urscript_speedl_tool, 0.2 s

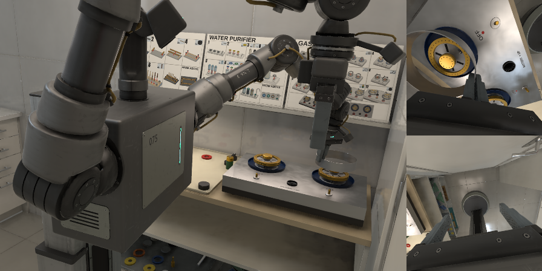R 201 152 539, 0 100 0, -34 0 -94, 110. L 473 450 1210, -5 98 16, -96 -1 -28, 3. Base. Camera 631, 2 30 95, 100 -5 0

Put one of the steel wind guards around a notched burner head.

speedl(in_tool([0.000, 0.000, 0.000, 0.00, 0.00, 0.00]), a=5) # right
rq_move(0) # right
speedl(in_tool([0.026, -0.001, 0.134, 0.00, 0.00, 0.00]), a=5) # left
rq_move(255) # left
set_base([0.000, 0.000, 0.00])
